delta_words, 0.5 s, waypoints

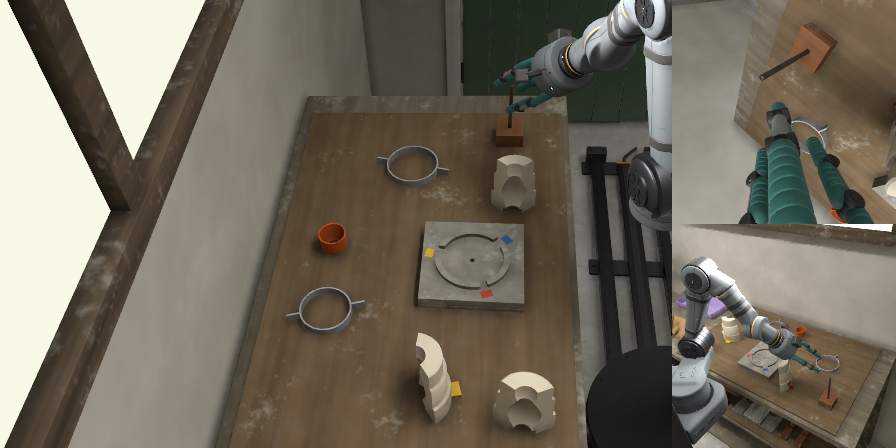R 232 1078 1301, -45 72 53, 72 64 -26, 52. Base. Camera 1290, -9 74 67, 99 12 0

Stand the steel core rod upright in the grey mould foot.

R right 22 down 12 away 50 tipaway 7 ccw 3 tipright 2
